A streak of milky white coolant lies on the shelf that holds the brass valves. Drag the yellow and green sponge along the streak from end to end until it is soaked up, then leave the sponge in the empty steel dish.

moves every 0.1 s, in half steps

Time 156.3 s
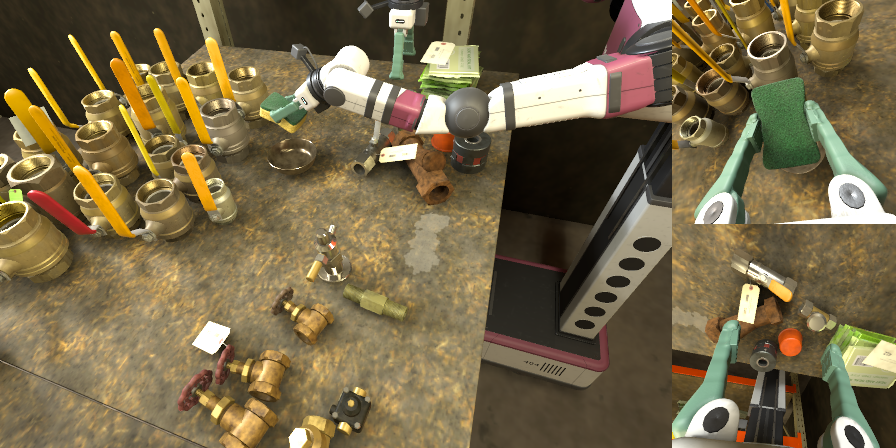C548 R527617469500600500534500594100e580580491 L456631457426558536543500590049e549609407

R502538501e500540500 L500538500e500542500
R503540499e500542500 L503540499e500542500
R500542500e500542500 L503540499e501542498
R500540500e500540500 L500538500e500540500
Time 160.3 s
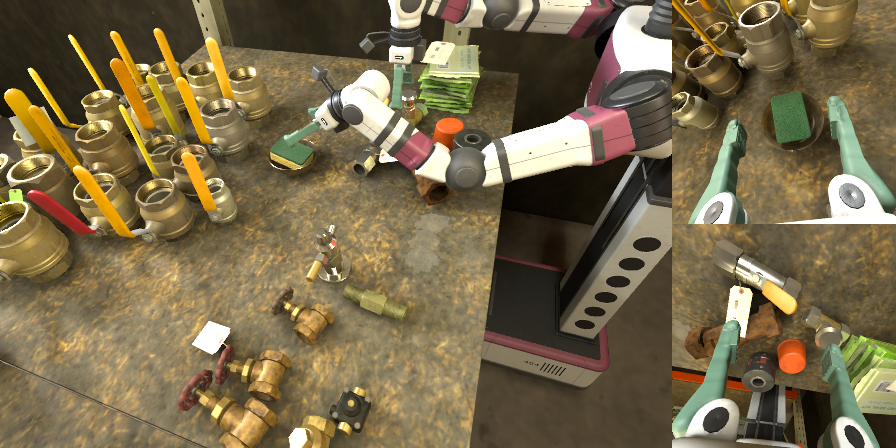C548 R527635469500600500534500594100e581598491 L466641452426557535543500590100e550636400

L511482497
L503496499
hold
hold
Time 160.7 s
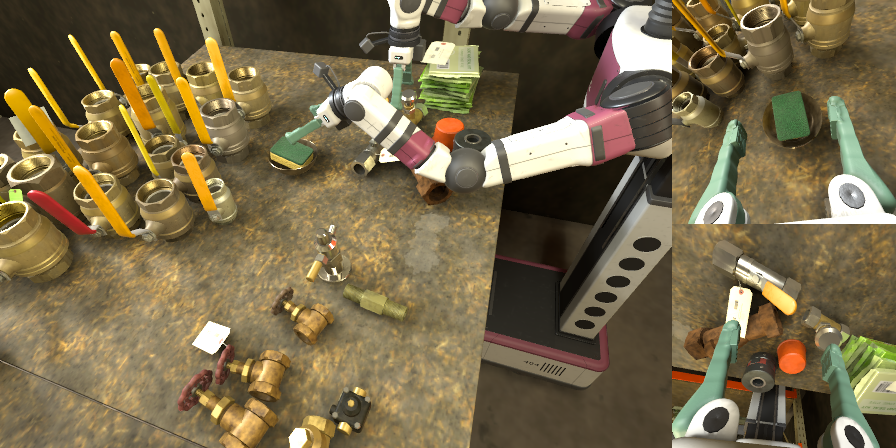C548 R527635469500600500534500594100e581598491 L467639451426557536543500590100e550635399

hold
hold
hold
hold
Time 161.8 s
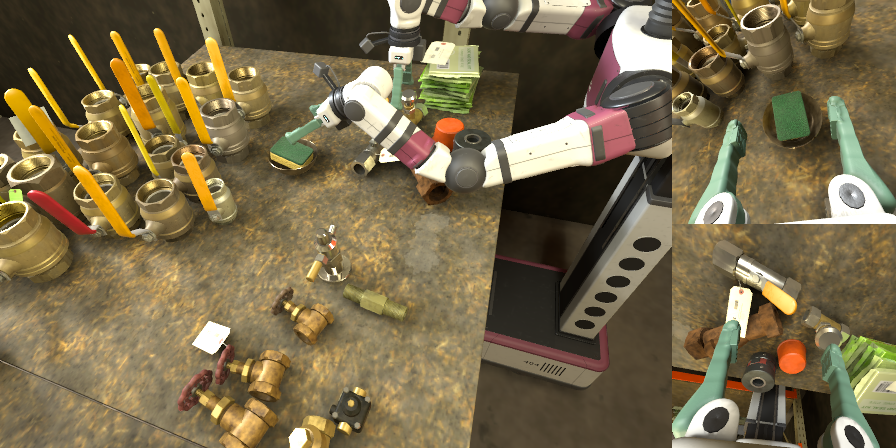C548 R527635469500600500534500594100e581598491 L467639451426557536543500590100e550635399

done
